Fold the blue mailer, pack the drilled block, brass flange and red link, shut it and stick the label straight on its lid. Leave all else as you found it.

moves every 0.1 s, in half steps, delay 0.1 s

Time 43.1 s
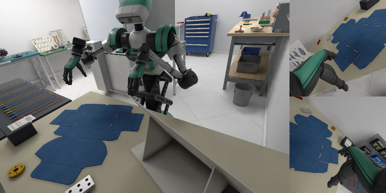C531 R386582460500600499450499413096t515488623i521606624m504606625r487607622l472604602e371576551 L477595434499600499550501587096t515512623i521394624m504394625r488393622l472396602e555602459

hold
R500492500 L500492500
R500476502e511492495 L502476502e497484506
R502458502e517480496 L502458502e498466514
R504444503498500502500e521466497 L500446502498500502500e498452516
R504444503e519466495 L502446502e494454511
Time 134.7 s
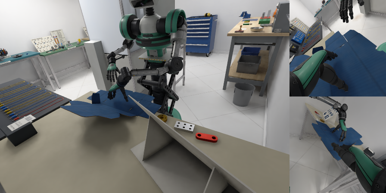C531 R429620531510595471510470405017t569588587i530616617m505624624r481616619l458599602e448574646 L443624459499600501586501449096t515512623i521394624m504394625r488393622l472396602e537585481

R563540499489476505500 L502528500
R568550493493488505500 L500524500
R572564488501504504500e550528489 L502520500
R571572480508516503500e582542479
R563568470512524502500e610548465 Lm499499501
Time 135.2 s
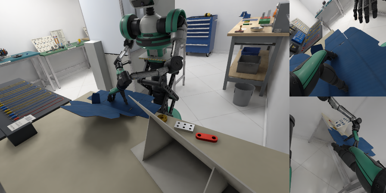C531 R446632530510594466526465410017t569588587i530616617m505624624r481616619l458599602e452575646 L442628458497600501586503449096t515513623i521394624m504394624r488393622l472396602e536584481

R548554460512526502500e620546450 Lt500498501
R523530449510518501500e578546444
R498508439506510501500e520546446 Lm499498502
R481494435504506501500e485544449 Lt500498501
R480490441502504500500e474536454
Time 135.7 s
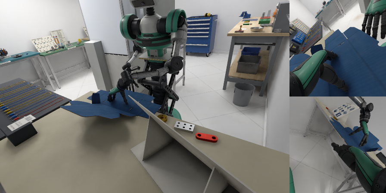C531 R456644519503596473511473404017t569588587i530616617m505624624r481616619l458599602e473588633 L443628458496600501586503449096t515513623i521394624m504394625r488393622l472396602e537585481

R490472466l499502499e485516478 Lt501498501
R501454494e496500501 Lm503502501
R500444502502494500500r500502499l499503499 Lm503503501
R492442499500490500500r500501499 Lt505496502m504504501
R483442490500486502500l498504498 Lm504505501
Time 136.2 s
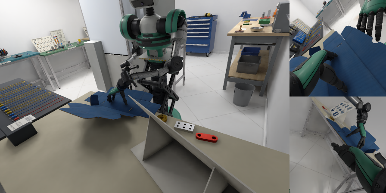C531 R454636513503597474509474404017t569588587i530616617m505624624r481616619l458597603e470592629 L442628457496600501586504449096t512514622i521394624m501390625r487393622l472396602e537585480

R476444481500486502500 Lt506496502m505506501
R471450474502488500500l497504498 Lt506496502m505506501
R470456468504488501500l497504498 Lt507495502m505507501
R467464461506488501500
R466468457510488503500l497504497 Lt507495502m503508502
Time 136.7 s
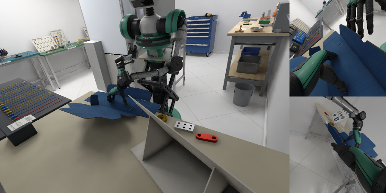C531 R449624508505597477520476405017t569588587i530616617m505624624r481616618l458598603e458596623 L442628458496600500586503449096t513513622i521394624m504391625r487393622l472396602e536584480

R464476455512492504500 Lt507495502m503508502
R466486453512496504500e460518424 Lt508494502
R470496455512498504500e471512431 Lm502509502
R475502462510500503500
R483504475506500503500r497503499
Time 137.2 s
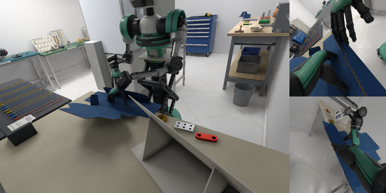C531 R441620498504599487526487404017t569588587i530616617m505624624r483614619l456600601e446601604 L442628457496600500586503449096t514513623i521394624m505391625r487393622l472396602e536584480

R489504488l501498501 Lt507494502m502510502
R495502495502500500500r495505498l502497502 Lm501510502
R495500505500500500500r495505498
R495496540492502499500r495505498 Lt507493502m501510502
R489494577484502496500r495504498 Lm501511502
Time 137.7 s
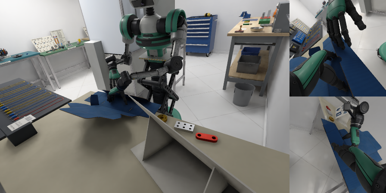C531 R439620495503599490526489404017t569588587i530616617m505624624r482616619l457599602e444601600 L442628458496600500586503449096t515513623i521394624m505392625r487393622l472396602e536584480

R484500599485498494500e528466619
R478506600488496496500e529456613
R476512598492492497500r499500500e522450602 Lm501511503
R480512590494488497500r502498501e517448585 Lm501511503
R486508559496490497500r503498501 Lt505493502
